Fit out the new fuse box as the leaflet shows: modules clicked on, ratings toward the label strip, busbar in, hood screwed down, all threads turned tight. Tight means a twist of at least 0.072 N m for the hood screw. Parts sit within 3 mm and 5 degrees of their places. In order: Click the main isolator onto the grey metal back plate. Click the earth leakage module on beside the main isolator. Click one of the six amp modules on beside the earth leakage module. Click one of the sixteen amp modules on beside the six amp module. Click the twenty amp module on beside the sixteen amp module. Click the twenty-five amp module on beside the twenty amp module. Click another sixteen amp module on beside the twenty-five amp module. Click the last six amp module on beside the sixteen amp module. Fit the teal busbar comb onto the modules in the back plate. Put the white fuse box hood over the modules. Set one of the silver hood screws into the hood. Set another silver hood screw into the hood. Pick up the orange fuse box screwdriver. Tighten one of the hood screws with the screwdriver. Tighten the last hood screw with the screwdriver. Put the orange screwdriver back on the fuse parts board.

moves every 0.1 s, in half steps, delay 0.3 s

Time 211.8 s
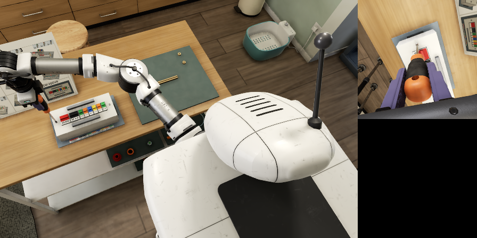C563 R391719372502600500480500598031e478678378

R501506504500626500500
R503506503500624500500
R503506503500624500500
R503506503501624499500
R503506500501624499500
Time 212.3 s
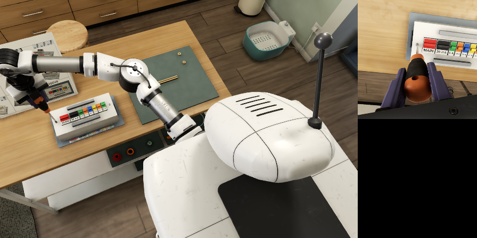C563 R391719373501600498578500562031e479677378

R503506500501626499500
R504506501500626500500
R503506500500616500500
R501506499500576500500
R500506500
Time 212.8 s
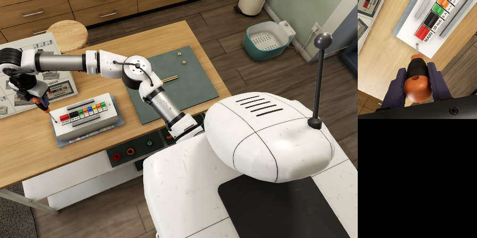C563 R392719373499600497591500459031e481675380

R500506500500508500500
hold
hold
R499500501500492500500
R499492501500478500500
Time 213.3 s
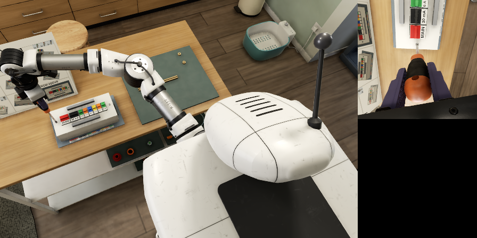C563 R392719372498600498564500424031e483674380

R499490501500440500500
R499490501500404500500
R497496500500384500500
R494500500500380500500
R494502500500380500500
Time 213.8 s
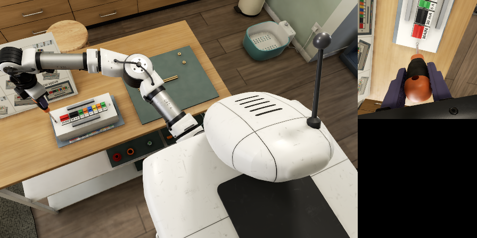C563 R392718373498600497584500446031e482674380

R497500500500380500500
R497500497500378500500
R497500497500378500500
R497500497500380500500
R499500499499380501500
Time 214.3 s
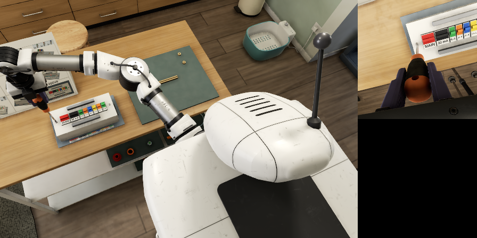C563 R391718373501600498588500547031e479676378

R500500497499380501500
R501500496500378500500
R501500496500378500500
R501500496500380500500
R503500497500380500500
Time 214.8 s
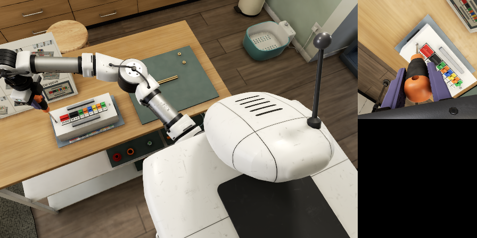C563 R391718372502600500500500600031e478677377

R503500497500380500500e501512507
R503500500499380499500
R503500500499378499500
R503500500500378500500
R504500499500380500500
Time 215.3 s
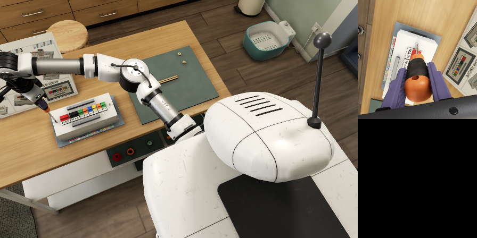C563 R391718371500600503412499548031e479678379

R504500501500380500500
R503500503499388499500
R501506501499426499500
R501510499500478500500
R499510499500544500500
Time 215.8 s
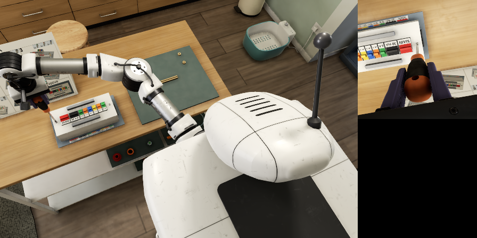C563 R392718371497600502416499445031e481680381

R499506499500594500500
R496506499500618500500
R496506499500624500500
R494506500500624500500
R496506501500624500500
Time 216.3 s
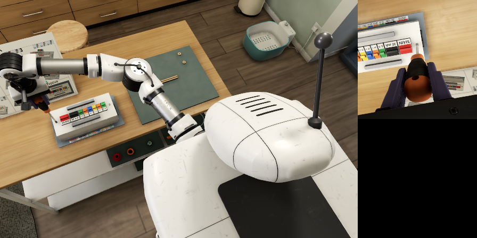C563 R392719371498600502407499464031e481680381

R496506501500624500500e492506494
R497506503500626500500
R497506503500626500500
R499506504500624500500
R499506504500624500500
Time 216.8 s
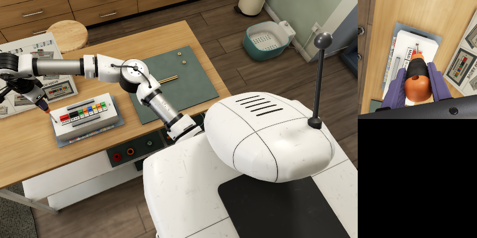C563 R391719371501600502424499566031e479679379

R499506504500626500500
R499506504501626499500
R500506503501624499500
R501506504500624500500
R504506504500626500500
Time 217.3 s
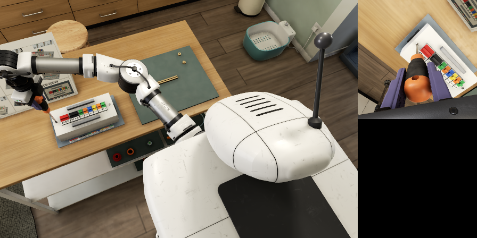C563 R391719372502600499524500597031e478678378

R503506503500626500500
R503506503501624499500
R503506500501624499500
R503506500500626500500
R503506500500626500500e511500509
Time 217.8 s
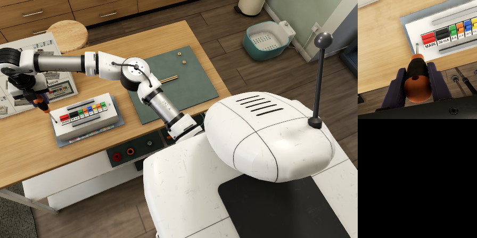C563 R391719373500600497597501523031e480677379

R503506500500616500500
R501506499500576500500
R500506500500532500500
hold
hold
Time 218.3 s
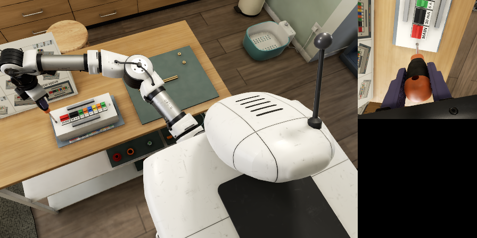C563 R392719372498600498569500428031e482675381

R499500501500492500500
R499492501500478500500
R499490501500442500500
R497490500500404500500
R497496500500384500500
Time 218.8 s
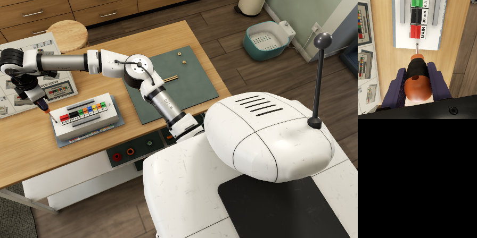C563 R392719373498600497568500426031e483675381

R496500501500380500500
R496500501500380500500
R496500499500380500500
R497500497500378500500
R499500499500378500500
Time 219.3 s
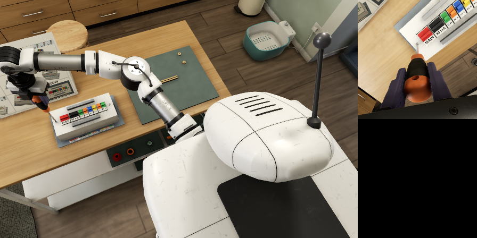C563 R391718373500600497600500506031e480676379

R499500499499380501500
R499500496499380501500
R499500496500380500500
R499500496500380500500
R501500496500378500500
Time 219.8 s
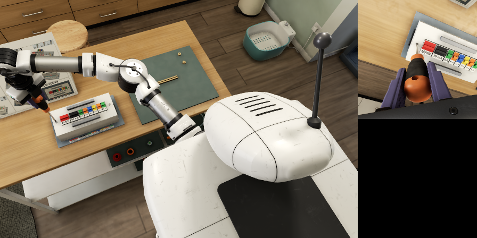C563 R391718372502600499542500591031e478677378

R503500497500378500500
R503500497500380500500
R503500497499380499500
R504500499499380499500
R503500500499380501500
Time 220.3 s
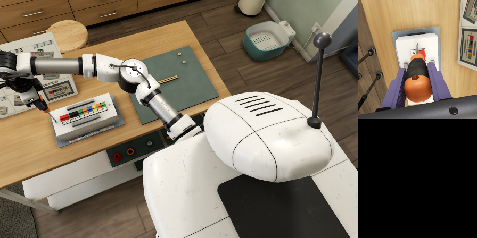C563 R391718371501600502440499580031e478678378

R503500500499378501500
R503500500500378500500e508512509
R504500501500380500500
R503502503500388500500
R501506501500426500500
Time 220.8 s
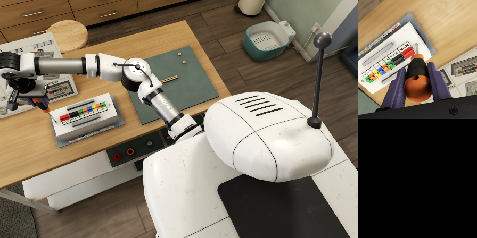C563 R392718371498600502401498484031e480679380

R500510500501478499500
R499510499501544499500
R499506499500594500500
R497506500500618500500
R496506499500624500500
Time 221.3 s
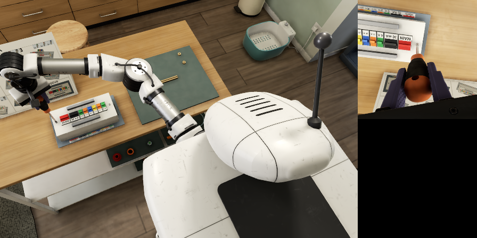C563 R392719371497600501427499432031e481681381

R496506499500624500500
R496506501500624500500
R497506503500624500500e492506494
R497506503500626500500
R497506503500626500500
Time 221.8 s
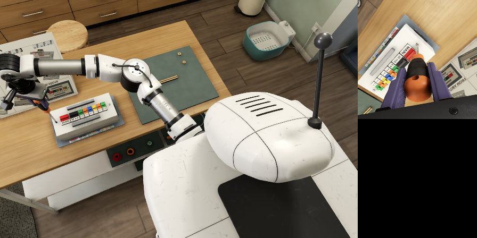C563 R392719371500600502404499527031e480679380

R497506503500624500500
R499506504501624499500
R499506504500626500500
R500506506500626500500
R501506504500624500500
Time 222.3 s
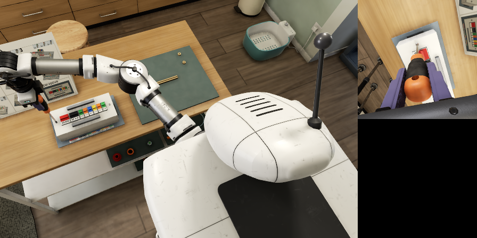C563 R391719372502600500480500598031e478679378

R501506504501624499500
R501506504501624499500
R503506503500626500500
R503506503500626500500
R504506501501624499500
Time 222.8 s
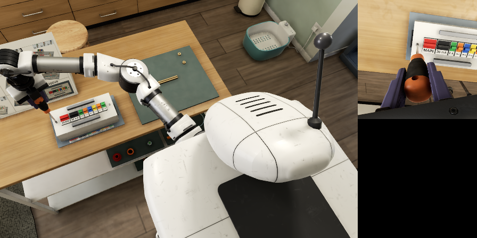C563 R391719372501600498578500562031e479678378

R503506500501624499500
R503506500501626499500e510498507
R503506500500618500500
R503506500500576500500
R501506501500532500500
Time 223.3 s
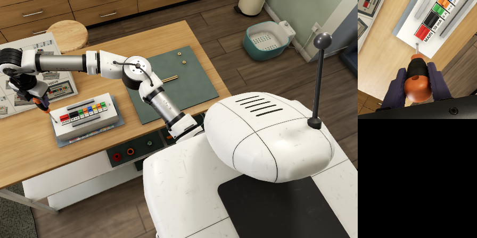C563 R392720373499600497591500459031e481676380

hold
hold
R499500501500492500500
R499492501500478500500
R497490500500444500500
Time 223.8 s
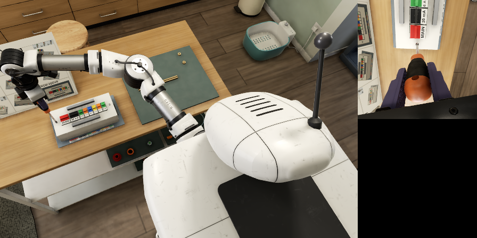C563 R392720373497600497564500423031e483675381

R497490500500412500500
R497496500500394500500
R497500500500390500500
R497502500501388501500
R497500500501388501500
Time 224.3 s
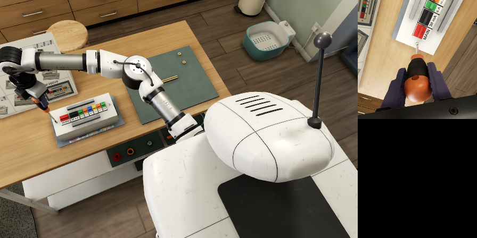C563 R392718373499600497592500461031e481676380

R499500499500388500500
R497500497500390500500
R497500497500390500500
R499500499500390500500
R499500499500388500500
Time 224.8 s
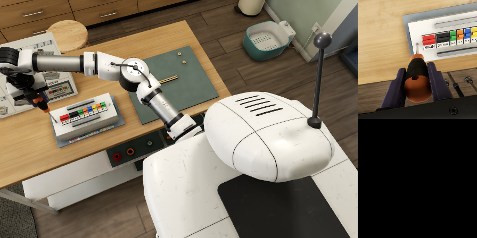C563 R391718373501600498583500556031e479677378

R500500497500388500500
R500500497500390500500
R501500496499390499500
R501500496499388499500
R503502497500396500500
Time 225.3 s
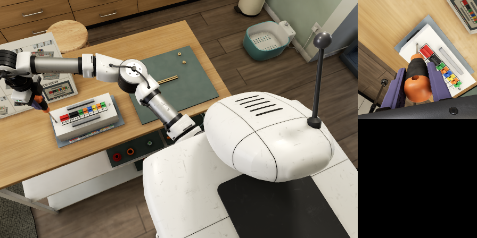C563 R391718372502600501499499600031e478678378

R501506499499434501500
R500510500499480501500
R499510501500536500500e497512500
R497508503500580500500
R497506503500602500500
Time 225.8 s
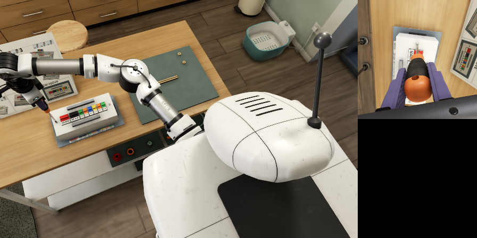C563 R391719371501600502429499570031e479678379

R499506504500606500500
R499508504500606500500
R500508503500608500500
R500508503501608499500
R500508503500608500500
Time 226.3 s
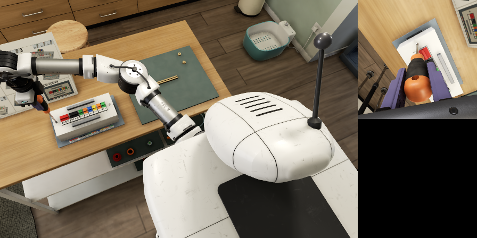C563 R391720372502600500493500600031e478679378

R500508503500606500500
R501508504500600500500
R500508503500566500500
hold
hold
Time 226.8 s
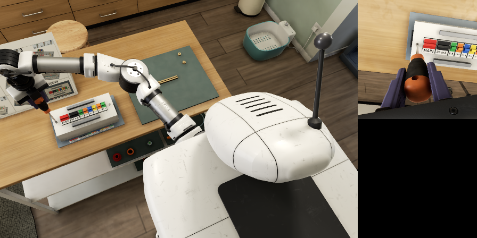C563 R391720372501600498576500565031e479678378

R500508500500502500500
hold
hold
R499506501
R499504501500508500500
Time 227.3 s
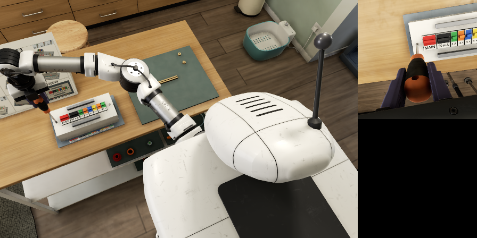C563 R391720373501600497588501548031e479678379

R500506500501544499500
R501506501501584499500
R501508501500606500500
R501508501500604500500e508504509
R501508501500570500500
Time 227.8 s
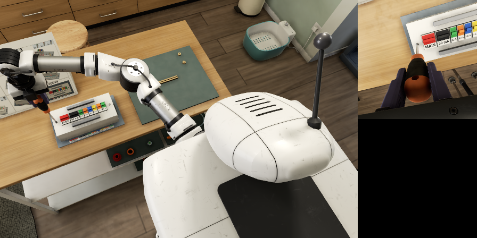C563 R391720373501600497595500530031e479678379

hold
R500508500500508500500
hold
hold
R499504501500492500500
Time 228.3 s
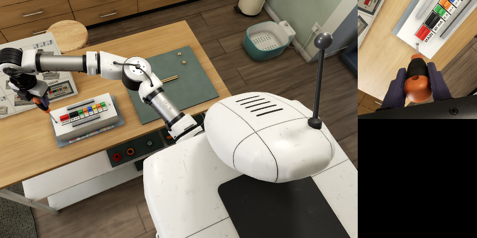C563 R392720373499600497596500473031e481677380

R499496501499482499500
R499474501500484500500
R504450504
R534436523504496501500
R566444545506496503500
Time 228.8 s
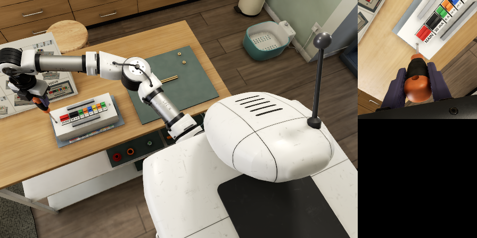C563 R392719373500600497598500481031e481677380

R595466567510494504500
R612490576513492504500
R620504576515490505500
R622506574515488505500e635504553
R623506573517486506500
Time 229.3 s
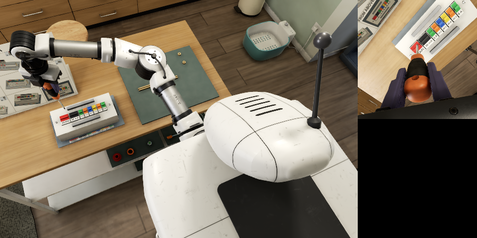C563 R406707383497600503599504485031e492670386

R623508573520486506500
R623510570521486505500
R625512569521486505500
R625514569524486505500e646520496
R625514569524486505500e645530486
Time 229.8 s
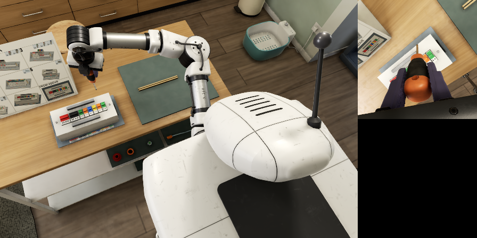C563 R438709402490598519599511498031e528670399

R623516567525486503500e641530473
R622516569527486505500
R622520569525486503500
R623520570525486503500
R623522570527488502500
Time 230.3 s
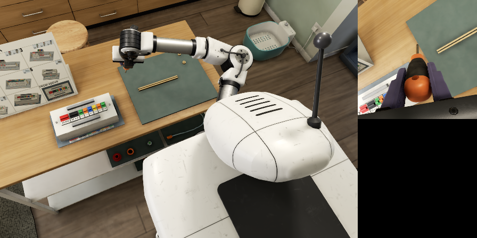C563 R470713419482591538598514514031e566676396

R622522572527488502500
R620522573525488500500
R620522576525490500500
R620524579524492499500
R620524579523492500500
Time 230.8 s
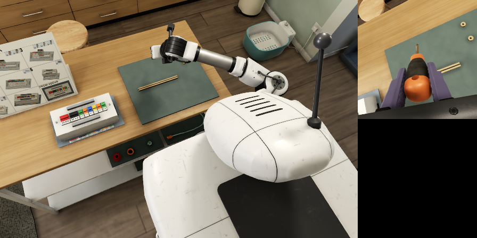C563 R501718437474579556595511528031e598687379

R617530579521492499500
R612542578520492500500
R594572565517494500500
R571598548514496500500
R540602528510498499500
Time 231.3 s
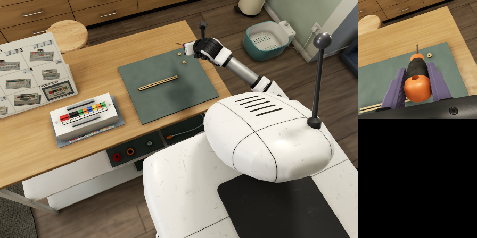C563 R532725458470567568593504537031e615702359

R518590510504498499500
R510574490
R510564476
R509556472e505530468
R509562475e502524473
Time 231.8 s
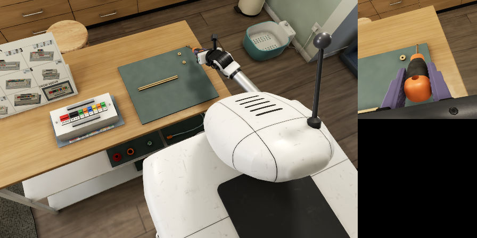C563 R546747467468560573591500540031e617719351

R507564479e499524479
R506564483e496524484
R504560487e496518493
R503552492e497510497
R501540496
